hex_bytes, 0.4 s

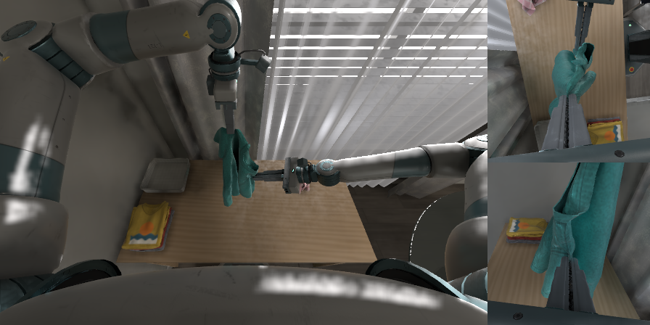R 52 571 334, -87 45 20, 22 -1 97, 2. L -41 351 378, 0 100 0, 1 0 -100, 3. Base. Head 0 54. Camera 1657, 0 82 58, 100 0 0

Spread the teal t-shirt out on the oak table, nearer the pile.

8B396B6069365B970CFFE6DF79C8A9800800800FC7800800800800800
